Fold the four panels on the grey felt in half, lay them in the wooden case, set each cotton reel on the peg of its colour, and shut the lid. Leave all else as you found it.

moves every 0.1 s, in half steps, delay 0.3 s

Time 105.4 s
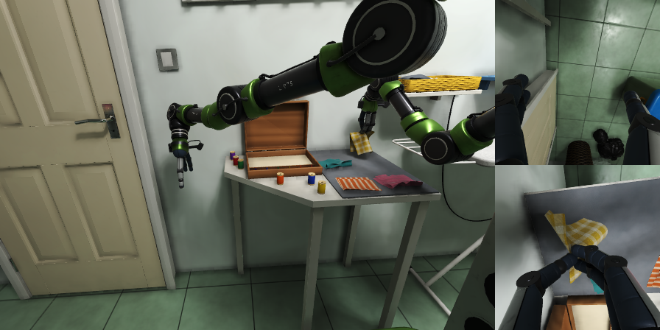C523 R632572504500600504503504400000t500491644i512500646m488501646e652563413 L436597452500600500506500400126t500575645i512426647m488426647e495524409

hold
hold
hold
hold
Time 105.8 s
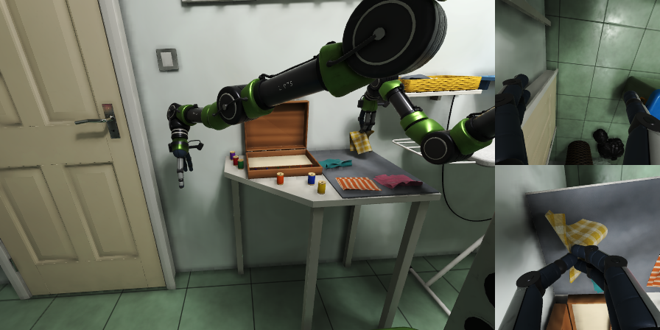C523 R631571504500600505503505400000t500491644i512500646m488501646e652563413 L436597452500600500506500400126t500575645i512426647m488426647e495524409

hold
hold
hold
hold
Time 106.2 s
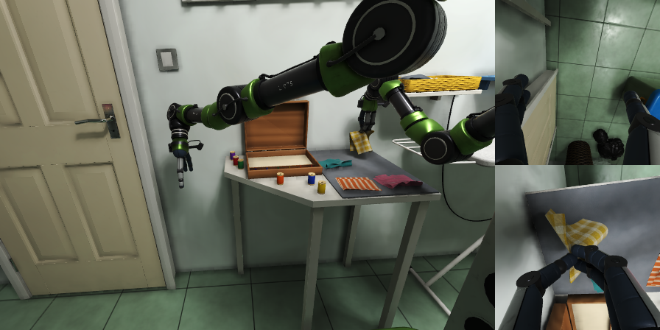C523 R631571504500600505503505400000t500491644i512500646m488501646e652563413 L436597452500600500506500400126t500575645i512426647m488426647e495524409

R503502496502500500500
R503508494504498501500
R503514490506498501500
R502520486508498501500
R503526480512498500500
R502530474514498500500
R502532470518500501500
